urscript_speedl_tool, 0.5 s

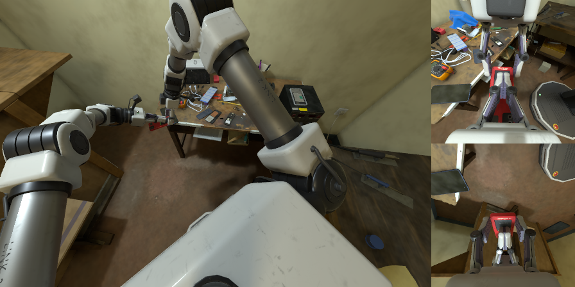R -226 529 486, -32 94 -13, 37 0 -93, 49. L -255 525 472, 80 51 32, 37 0 -93, 0. Camera 739, 0 84 54, 100 0 0

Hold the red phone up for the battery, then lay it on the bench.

speedl(in_tool([0.000, 0.000, 0.000, 0.00, 0.00, 0.00]), a=5) # right
rq_move(150) # right
speedl(in_tool([0.000, 0.000, -0.060, 0.00, 0.00, 0.00]), a=5) # left
rq_move(255) # left
